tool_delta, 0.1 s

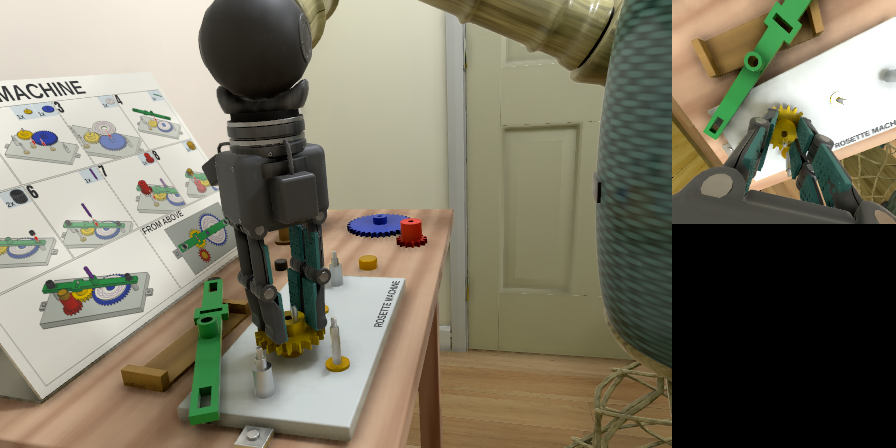R -61 209 436, 0 100 0, 85 0 53, 27. Camera 268, -2 29 96, 100 8 0

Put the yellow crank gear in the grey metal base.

R500500505500500500495
